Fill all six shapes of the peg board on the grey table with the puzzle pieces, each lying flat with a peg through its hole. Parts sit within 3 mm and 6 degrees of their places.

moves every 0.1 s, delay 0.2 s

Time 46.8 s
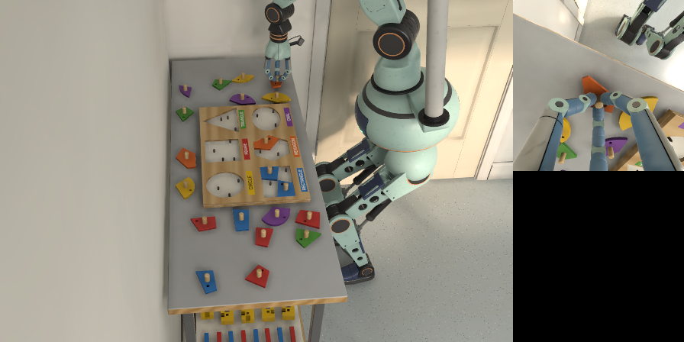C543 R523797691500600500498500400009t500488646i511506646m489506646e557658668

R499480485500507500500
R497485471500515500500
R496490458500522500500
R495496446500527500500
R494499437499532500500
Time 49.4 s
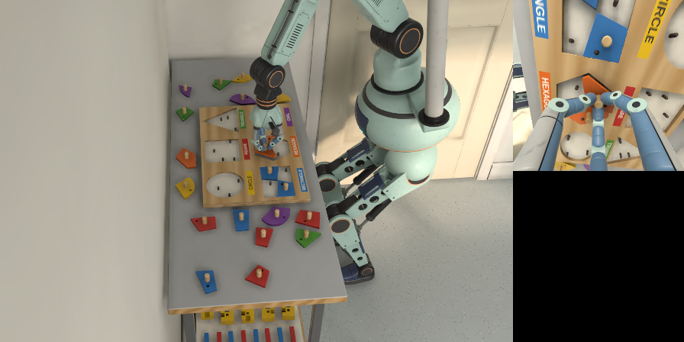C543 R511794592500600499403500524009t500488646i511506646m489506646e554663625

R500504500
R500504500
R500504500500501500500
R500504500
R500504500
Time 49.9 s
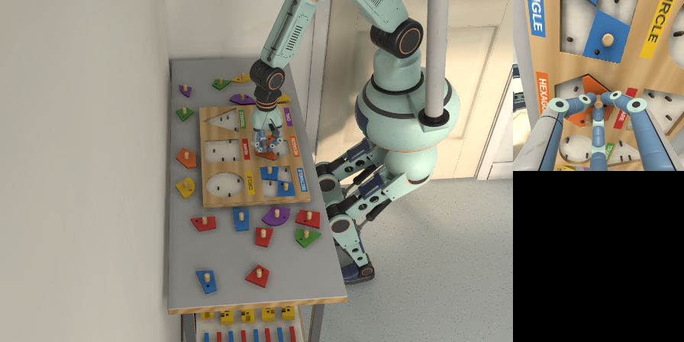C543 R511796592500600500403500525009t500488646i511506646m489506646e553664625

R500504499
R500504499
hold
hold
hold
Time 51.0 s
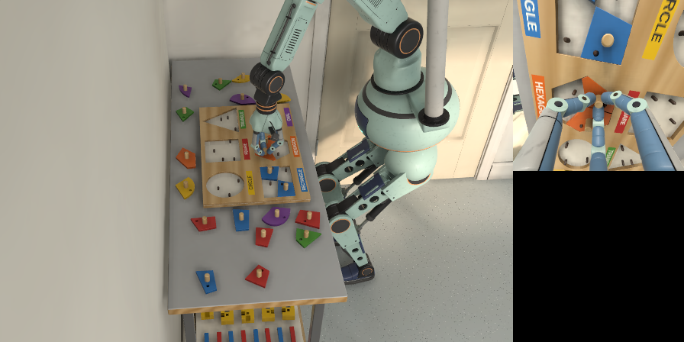C543 R511798592500600499403500525012t500486646i513507647m488507647e552665624

Rt500498500i501501500m499501500
hold
R499498500
R499493500
R500487500t500495500i504503500m495503500
R501481500
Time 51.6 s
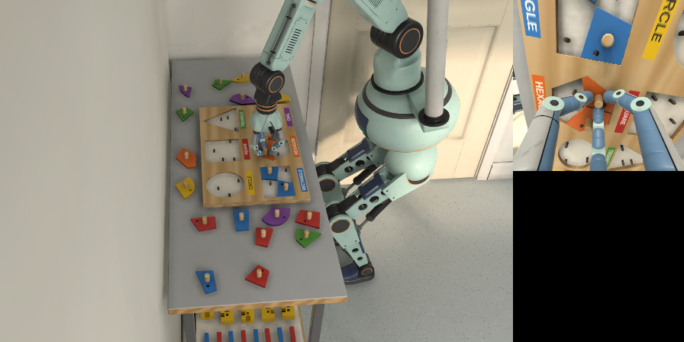C543 R511797592500600500403500525019t500482646i515509647m485509647e553665624

R500481504500502500500
R498485509500504499500i502501500
R496491520500509499500
R494496533500516500500
R493499546500522500500
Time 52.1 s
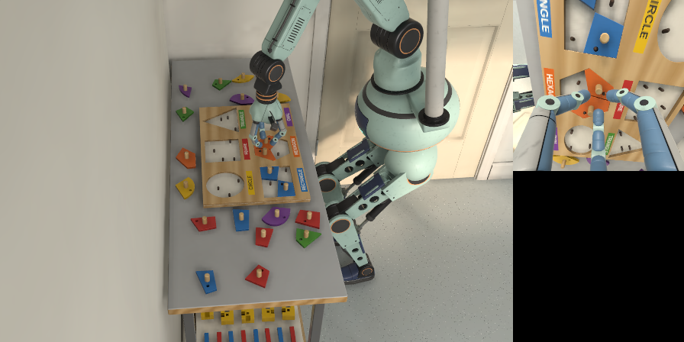C543 R511789596501600499405501532029t500477646i519511646m480511647e557660629

R491500556501526500500
R490500560501528500500
R490500561500529500500
R490500562500530500500
R490500561501529500500
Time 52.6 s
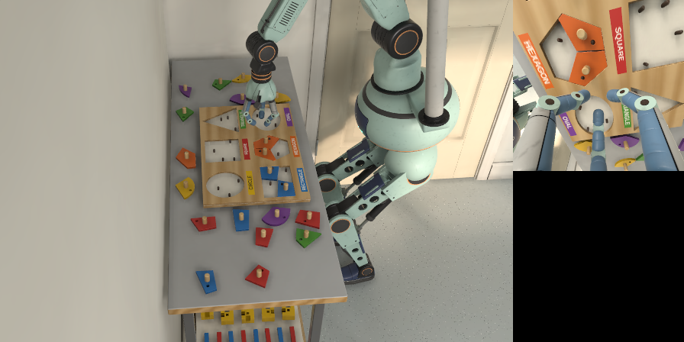C543 R507788622500600499427501569030t500477646i520511646m480511647e557657642

R490500562501529500500
R489500563501529500500
R489500562501529500500
R490500562501529500500
R490500562501529500500
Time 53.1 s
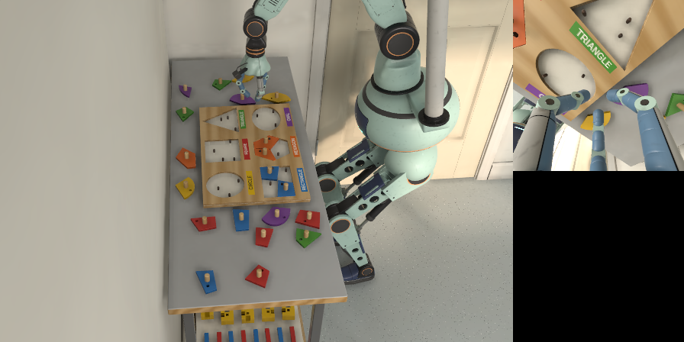C543 R502788656500600498475502597030t500477646i520511646m480511647e555657654

R489500562502529500500
R490501558501527499500
R491500551501524500500
R494500538501518500500
R496500524501512500500
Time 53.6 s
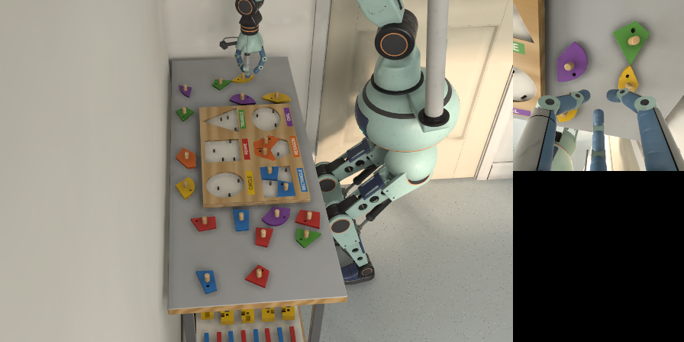C543 R497788692500600498531502595030t500477646i520511646m480511647e551662668

R498500513501506500500
R499500505501502500500
hold
hold
R496508499
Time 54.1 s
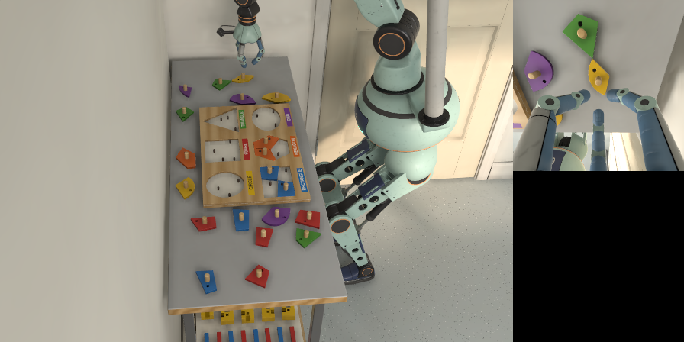C543 R496788699500600499542501591030t500477646i520511646m480511647e550663671

R493516498
R492519498501500500500
R493519499t500504500i497498500m504498500
R496518500t500503499i496498498m504498498
R499517500t500503500i497498500m503498500
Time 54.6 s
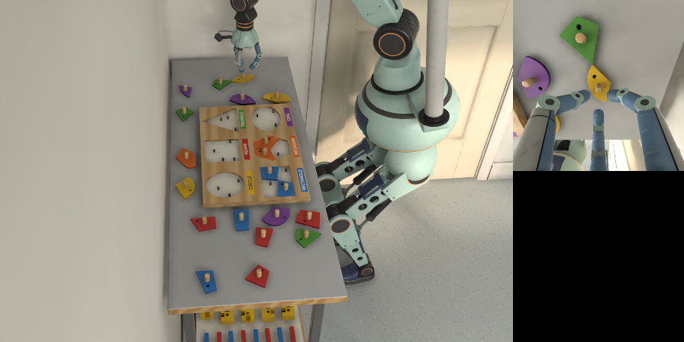C543 R493796698500600500542500591028t500478646i519511646m481511647e545668672

R500512500t500502500i497498499m503498499
R500507500t500503501i498499501m502499501
Rt500504501i497498501m503498501
Rt500504501m503498501
Rt500505500i496498500m504497500
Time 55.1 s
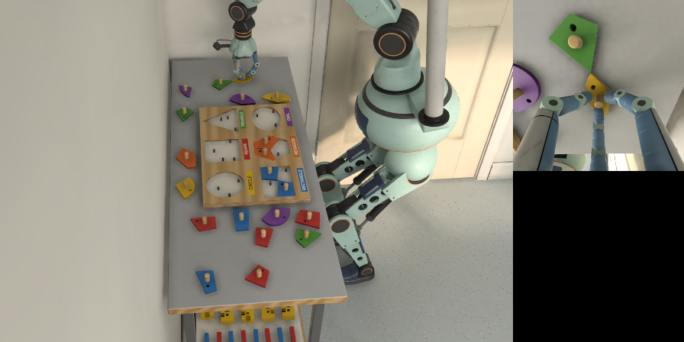C543 R493801698500600500542500591019t500483646i515509646m485509646e542671673

Rt500506500i495497500m505497500
Rt500506500i495497500m505497500
Rt500502499i498499499m503499499
R500501500t500505497i494496496m507496496
R500500500t500506496i492496495m508496495
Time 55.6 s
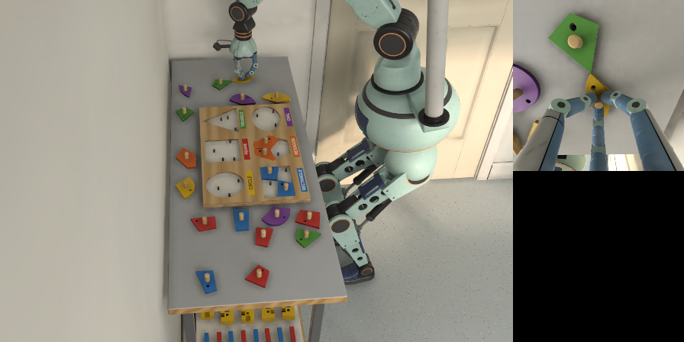C543 R493801698500600500542500591010t500488648i512507648m489506648e542671673

R500496500
R500491500i493496496
R500484500m507496496
R500479499
R500479494500497500500
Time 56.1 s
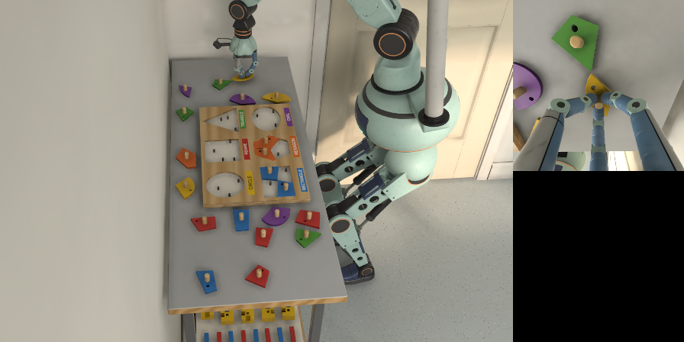C543 R493797698500600500542500591008t500489647i511507647m489506647e544669672

R500481486500494500500
R499485473500488500500
R499490461500482499500
R499495449500477499500
R499499441500474500500
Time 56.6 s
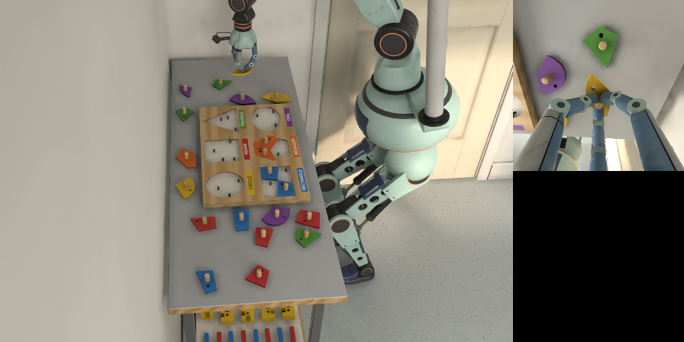C543 R492788687500600501526499597008t500489647i511507647m489506647e549663665

R499500438499473500500
R499500437499472500500
R498500439499472500500
R499500438499472500500
R499500438499472500500
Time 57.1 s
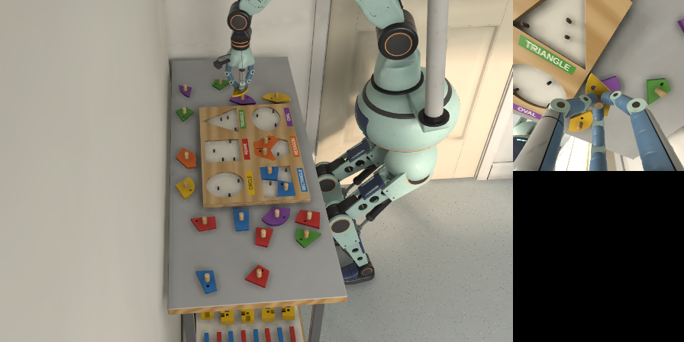C543 R491788650500600501469499595008t500489647i511507647m489506647e550661652

R498500439499473500500
R498500437499472500500
R499501438499472500500
R499500439500472500500
R499500438500472500500
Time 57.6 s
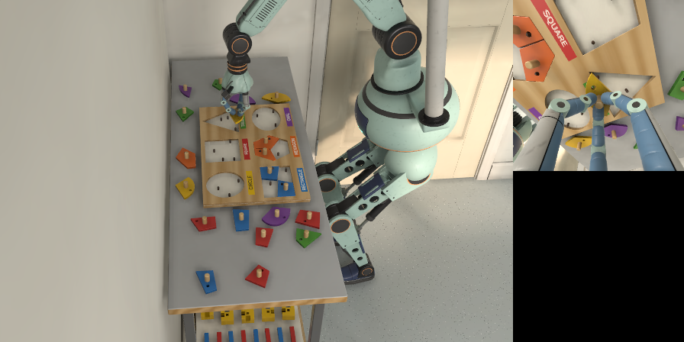C543 R490788620500600501429499570008t500489647i511507647m489506647e549664638

R499500438499473499500
R499500438499473499500
R499500439499473500500
R499501440499473500500
R499502447499476500500
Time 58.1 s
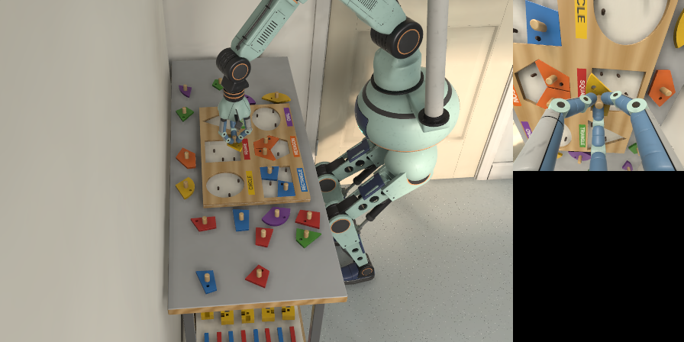C543 R488788586500600501403500525008t500489647i511507647m489506647e546672622

R499504455499480500500
R499508469499486501500
R500512481499491501500
R500512492499496500500
R500509498
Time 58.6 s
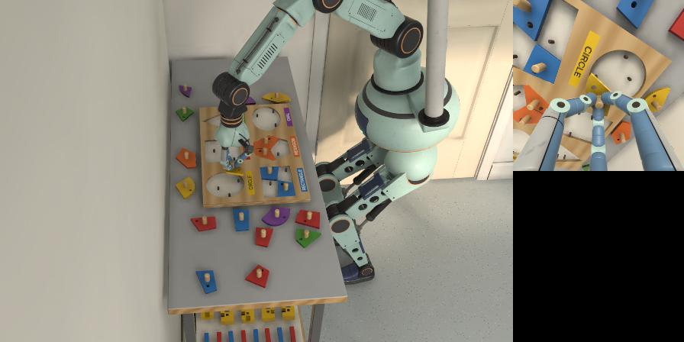C543 R487791565500600500400500492008t500489647i511507647m489506647e544681611

R499504500
hold
hold
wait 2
R501502501500499500500
R502503502
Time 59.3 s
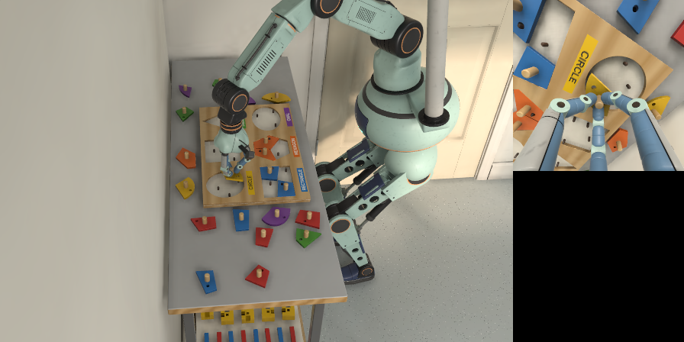C543 R487794564500600500400500491008t500489647i511507647m489506647e543682611

R501505502
R500505501
R500505500
R500504500
R500504500
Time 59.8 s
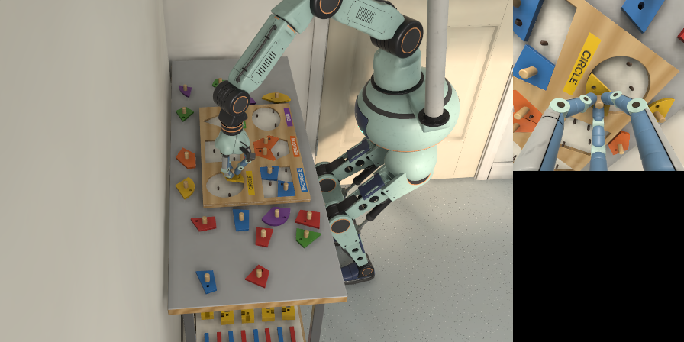C543 R488797565500600500401500490008t500489647i511507647m489506647e543683610

R500504500
R500504500
R500504501
hold
hold
